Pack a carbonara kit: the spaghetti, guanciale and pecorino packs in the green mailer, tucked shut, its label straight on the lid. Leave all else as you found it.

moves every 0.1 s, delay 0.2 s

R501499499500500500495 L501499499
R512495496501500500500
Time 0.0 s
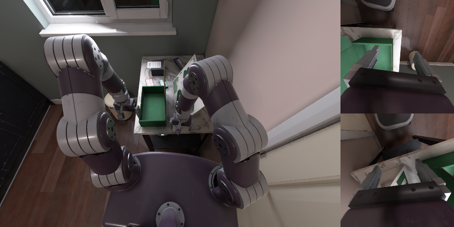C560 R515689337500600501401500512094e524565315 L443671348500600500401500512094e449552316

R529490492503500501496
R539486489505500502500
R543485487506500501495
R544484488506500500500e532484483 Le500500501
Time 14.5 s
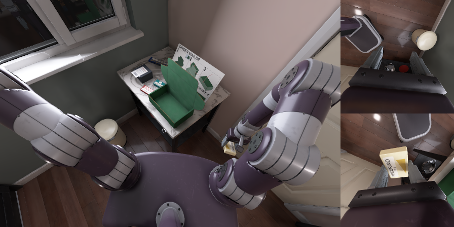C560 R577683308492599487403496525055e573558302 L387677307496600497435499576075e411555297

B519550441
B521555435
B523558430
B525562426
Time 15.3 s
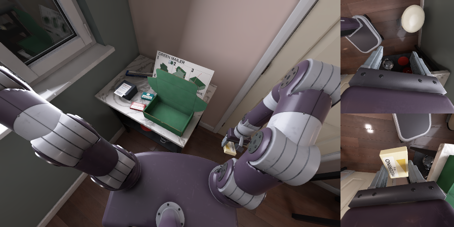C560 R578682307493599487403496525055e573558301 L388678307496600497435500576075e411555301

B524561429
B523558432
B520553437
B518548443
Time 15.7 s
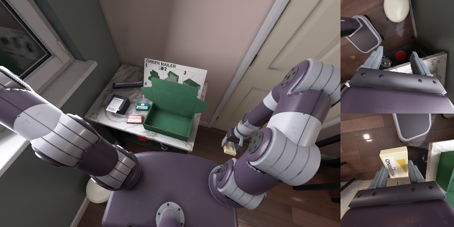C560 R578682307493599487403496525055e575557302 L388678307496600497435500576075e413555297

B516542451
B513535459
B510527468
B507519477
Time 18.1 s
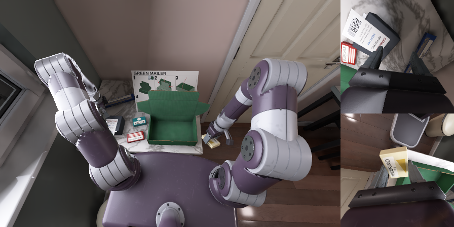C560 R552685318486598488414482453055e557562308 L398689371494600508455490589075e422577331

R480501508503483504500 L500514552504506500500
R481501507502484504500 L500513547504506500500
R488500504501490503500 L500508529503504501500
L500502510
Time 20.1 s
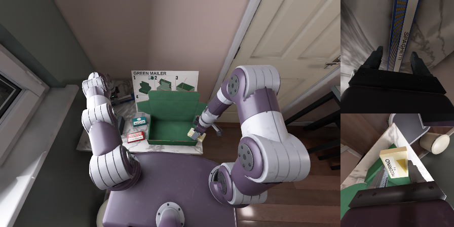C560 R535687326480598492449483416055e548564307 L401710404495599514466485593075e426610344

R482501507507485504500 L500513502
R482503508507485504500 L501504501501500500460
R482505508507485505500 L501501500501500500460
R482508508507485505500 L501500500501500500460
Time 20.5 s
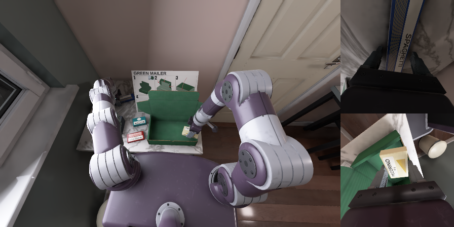C560 R526687331475597497473490404055e544568305 L401717406495599514466485593064e426623344

R483513507507486504500 L501500500501500500490
R485520506506488504500 L501497500501500500490
R492530503504493503500 L501484500501500500490
R498538500 L500466499
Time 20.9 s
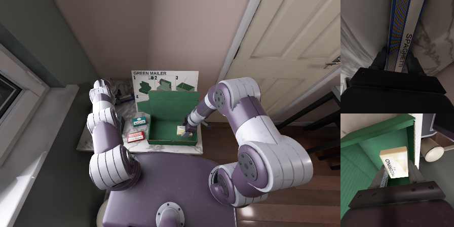C560 R519692334471596500493497400055e541573305 L401717406495599514466485593053e426622344

R502538499 L500451497
R502533498 L501446493
R502525498 L500452479499501500500
R501518498 L498463464499502500500
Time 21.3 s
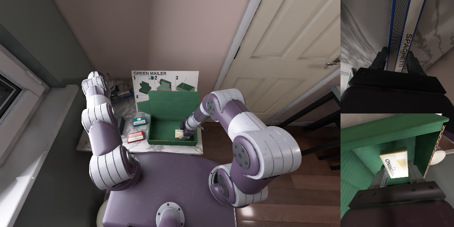C560 R517710334469595500497499400055e540590308 L401700405495599515465484592053e426603343

R501509498 L497478452499503500500
R501502499501500500511 L496489446499503500500
R501499499 L496495444499503500500
L497496445499503500500
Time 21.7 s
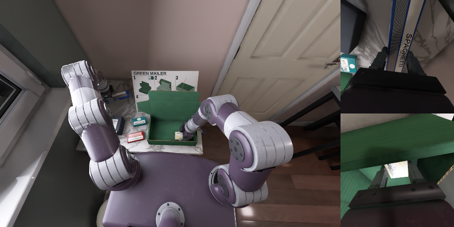C560 R517715334469595501497500400055e540595309 L400691390495599516469484594053e425586337

L498496444499503500500
R501496499 L500496444498503500500
R501479499 L508496446497503499500
R501461499 L519497450496504497500
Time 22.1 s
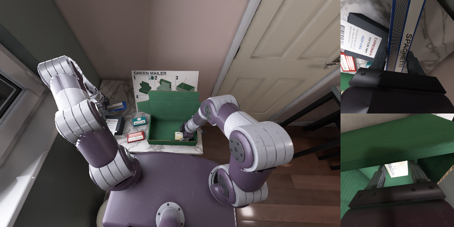C560 R517714334469595501497500400066e540595309 L398690364496599515474484595053e421572325

R501452499 L534497460493505496500
R503452499 L547497472491505495500
R512456500498500498500 L553498485491505496500
R524462501498500496500 L555499493493504498500
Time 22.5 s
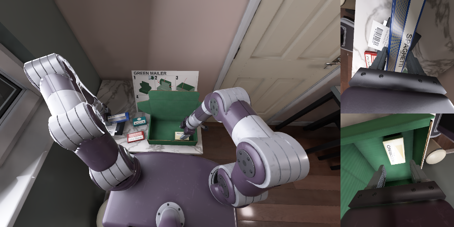C560 R518696335469595502496501400066e542578305 L411689348502600507479494598053e425567322

R536474502497500494500 L555498497494504500500
R545484502497499493500 L555497498495505500500
R550488502497499492500 L556498499497505501500
R551488502497500492500 L555498498498504502500
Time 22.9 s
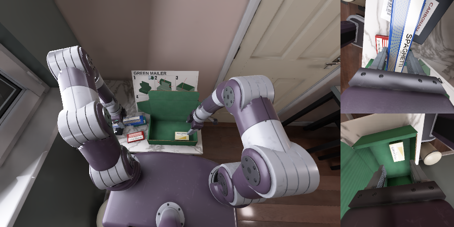C560 R532684335476597499497498400066e548566303 L434689346502600497485503599053e440565327

R551489502497500492500 L555498498499504502500
R550489502497500491500 L555498499500504502500
R550488502497499491500e508497500 L554498500501505502500e544499503
R546489502498499491500 L554498500502505502500
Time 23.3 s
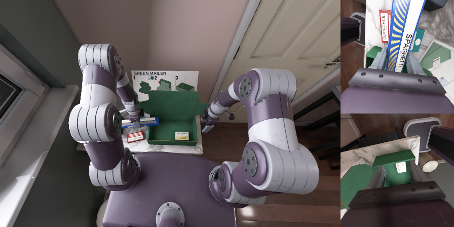C560 R553679337487599495496495400066e556562303 L457689345497600495491504599053e458565328

R530493501499500494500 L555499500504504501500
R512497499 L555498501505504500500
L554498501506505498500
L554498501508504497500
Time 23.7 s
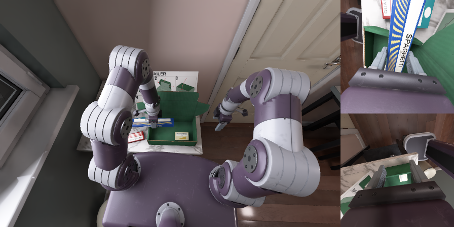C560 R565677337494600493496493400066e559563302 L480690346494600501497499600053e476566325

L555499502509504496500
L552498501508504495500
L532498500
L512498499502501498500
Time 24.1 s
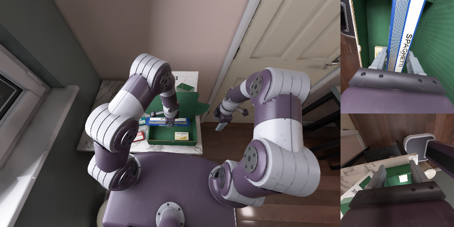C560 R565677337495600493496493400066e559563302 L501690347498599511502489599053e487568320

hold
hold
hold
hold
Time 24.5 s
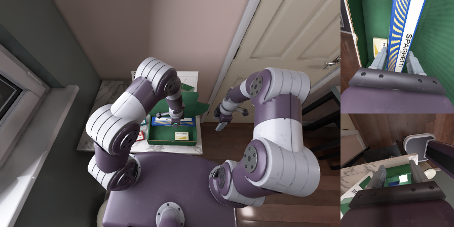C560 R565677337495600493496493400066e559563302 L506690347501599514503486599053e490568317

R499499499 L499498499
R498499499
hold
hold
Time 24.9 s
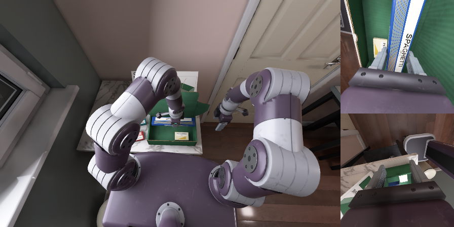C560 R565677337495600493496493400066e559563302 L506690347501599514503486599053e490568317

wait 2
L499498500 B499500500
L499498502 B497499501
L500499504500501500500 B495499502
L501498505 B493498504
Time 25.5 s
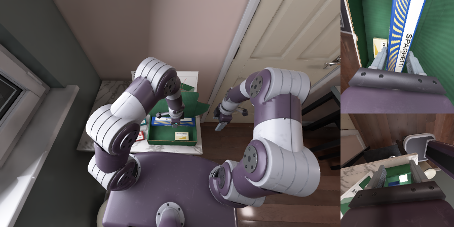C560 R565677337495600493496493400066e559563302 L506690347501599514503486599053e490568317

L501498507 B491497505
L502498509500501500500 B490497505
L502499511 B489497505
L502498513501501500500 B487497506
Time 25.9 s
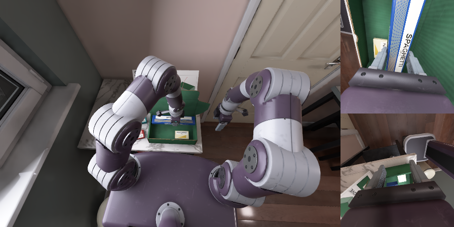C560 R565677337495600493496493400066e559562301 L507690351501599514505486599053e490569319

L502498514501502500500 B486496507
L502498513 B485496507
L503498514500501500500 B485495508
L504498514501501500500 B485495508
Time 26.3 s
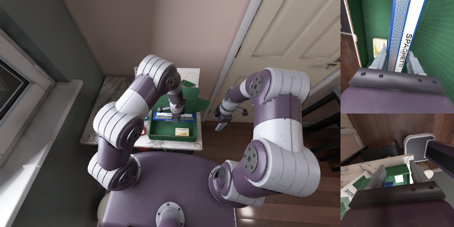C560 R565677337495600493496493400066e559562302 L508690356501599514507486599053e490570322

L504499515501502500500 B485496508
L503498514 B485496507
L502498513500501500500 B486496507
L503498513500501500500 B486496507
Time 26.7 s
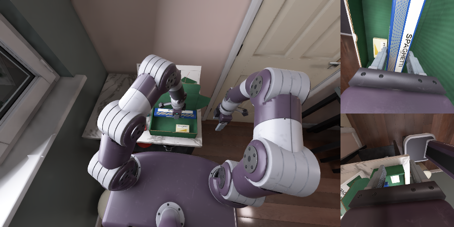C560 R565677337495600493496493400066e559563302 L510690363501599514509486599053e490572325

L502499511500501500500 B488497506
L502498510 B489497505
L502498509501501499500 B490497504
L501498506 B492498504
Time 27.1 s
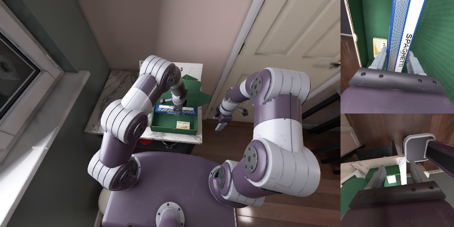C560 R565677338495600493496493400066e559563302 L511690369501599514511486598053e490575327

L501498504500501500500 B494498503
R499499499 L500498503
L500498502 B498500501
hold
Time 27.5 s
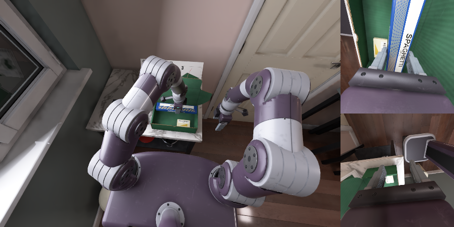C560 R565677337495600493496493400066e559563302 L512690372502599514512486598053e491576329

hold
hold
hold
hold
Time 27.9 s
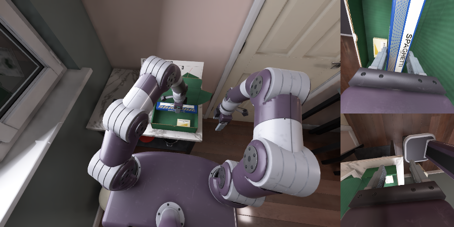C560 R565677337495600493496493400066e559562302 L512690372502599514512486598053e491576329

L498517502
L496536506
L497543507
L499539506
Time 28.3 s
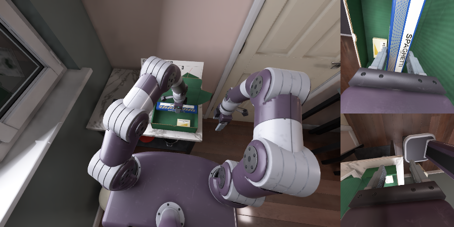C560 R565677337495600493496493400066e559562302 L512695373501599513512487598053e491583332

L500531503
L500522502
L500511500
hold
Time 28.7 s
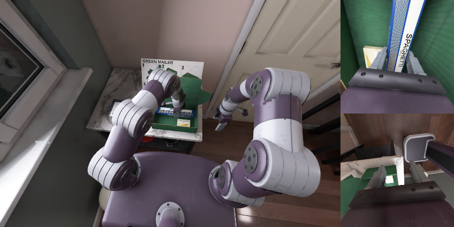C560 R565677337495600493496493400066e559562301 L511710375502599513512487598053e492593335

hold
R500496506507501497496 L499503500
R502493514514502495492 L499508501
R502492516517503495500
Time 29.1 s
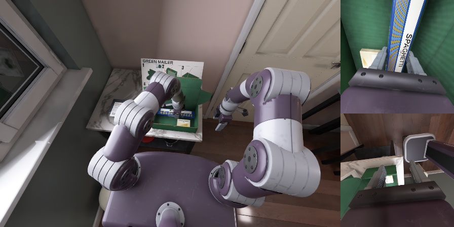C560 R565677337495600493496493400066e559562302 L512713375502599514512486598053e493596336

R502492516517503495496 L499501500500500500510
R502491517518502495500 L499499499500500500507
R502490517518502496495
R503490517518503497500
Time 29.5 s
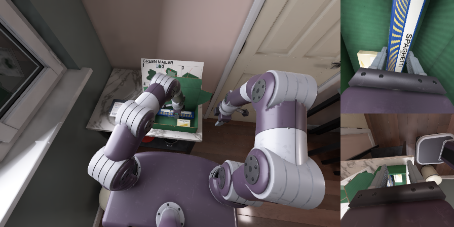C560 R566674345503598519493519402054e556559295 L512716376502599514512486598063e493599336

R503490517518502497496 L500496499
R502491516518502498500 L499477496
R502490516518502498496e500501499 L499457493e498481497
R502489515518502498500e501501504 L498448491
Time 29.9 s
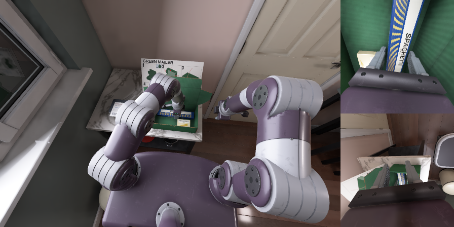C560 R568670353509589544491545411045e555559291 L511714376502599513512486598060e493595335

R502490515516501499500 L494448489
R500493515507499505500 L480460490
R499496514497497511500 L464476491499499501500
R499497513492495513500 L453490493498498500500
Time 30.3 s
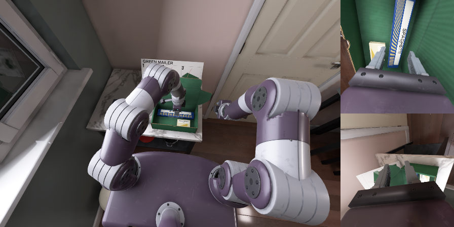C560 R569667360510577563490564424041e557560293 L510694373502599515512485598060e488578329

R500498512490495513500 L447500494498498500500
R499499512490495514500 L445505494499498501500
R498498513491495515500e513496518 L445505493499498501500e470495511
R498496512491495515500 L446505492497498501500
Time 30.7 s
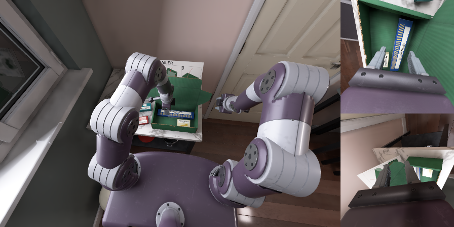C560 R569666366493583556485554417041e563556302 L493690370502599513510487599060e479573330

R499495511491495514500 L446505490496497501505
R499497511490495514500 L446506490496495501500
R499497512490495515500 L446506490497494501505
R499497511490495515500 L446507488497492500500
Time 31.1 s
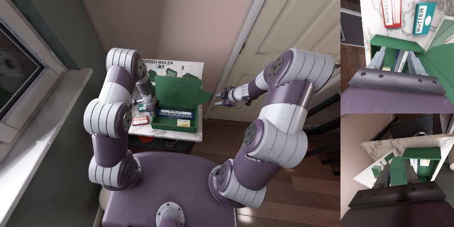C560 R568665372468586540481536409041e572559312 L467693367501600509506491599065e461572334

R499496511491495514500 L446508486497491500505
R499495511491495514500 L447508485495490501500
R498495512491495515500 L451507486495490501500
R499495513491496515500 L469504491497494501500
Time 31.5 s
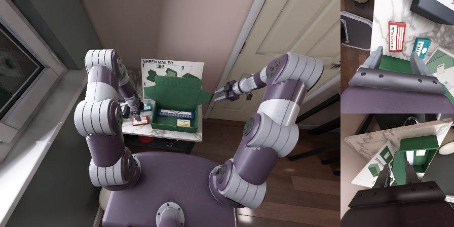C560 R568664376450583526482519403041e577566317 L447696363501600505496495600076e449573334

R499495511492496514500 L489501496
R500497506495497509500
hold
hold
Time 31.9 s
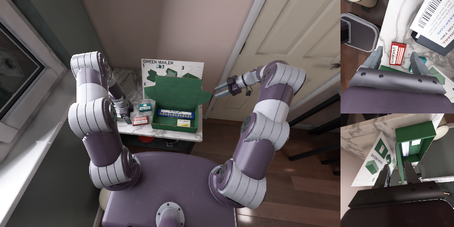C560 R568662381432573510487501401041e583580324 L434698359501600500487500599076e440575334

hold
hold
hold
L514511503500499500500
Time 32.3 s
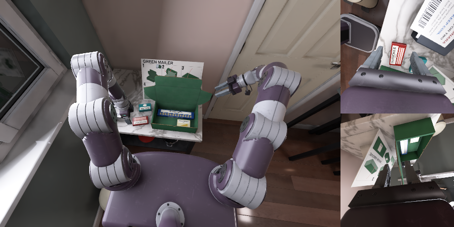C560 R568662382430571508488500401041e583582325 L434698359500600500487500599076e440575334

L527522507
L531527509
L527527508
L518525504
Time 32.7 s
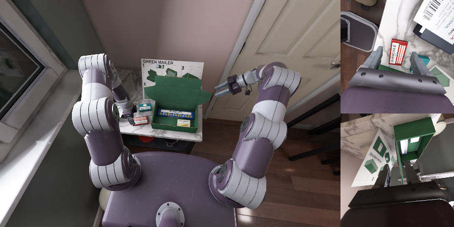C560 R568662382430571508488500401041e583582325 L439703361500600500486500599076e444580337

L508521502
L503520500
L501519499
L500511499
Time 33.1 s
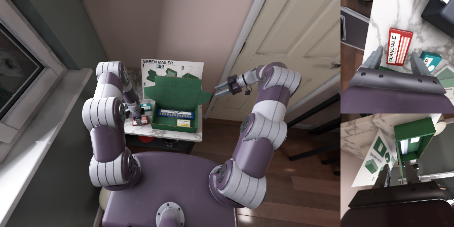C560 R567662382430571509488500401041e583582325 L447714363500600500486500599076e449590342

R500499499
L500499499500499500500
hold
hold
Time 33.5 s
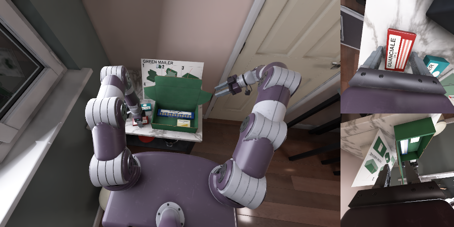C560 R568662382430571508488500401041e583582325 L448720363500600500486500599076e449595343

L499499500500500500460
L499499500500500500460
L500500499500500500460
L500500499501500500490
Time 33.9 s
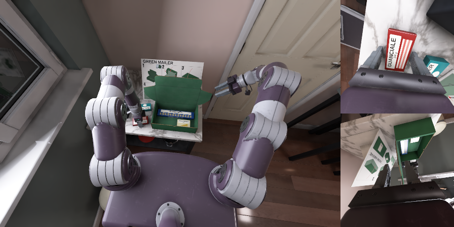C560 R568662382430571508488500401041e583582325 L447720363500600500486500599065e449595343

L500497499500500500490
L500483499500500500490
L500467499
L501454498
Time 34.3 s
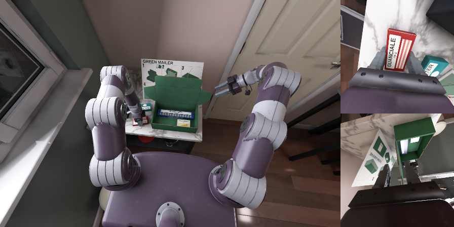C560 R568662382430571508488500401041e583582325 L447719363500600500485500599057e449594343

L505449498499501500500
L520456498499504500500
L536468497499507500500
L548481497499508500500
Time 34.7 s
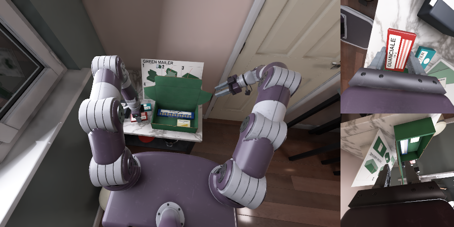C560 R568662382430571508488500401041e583582325 L449699363500600501487499599057e453575336

L553492497500509499500
L554497496500509499500
L554498495500509499500
L555498495500509499500
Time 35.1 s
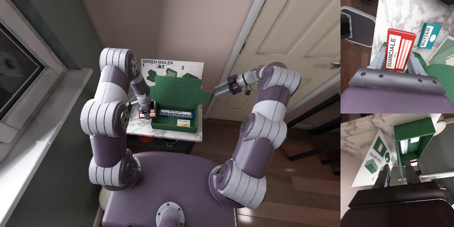C560 R568662382430571508488500401041e583582325 L470693362499600500499500600057e468571333

L551497496500509499500
L532498497500506499500
L511499498
hold
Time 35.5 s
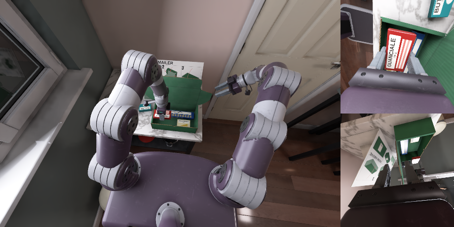C560 R567662382430571508488500401041e582582325 L491692360499600500512500599057e480572330

hold
hold
hold
L500517500
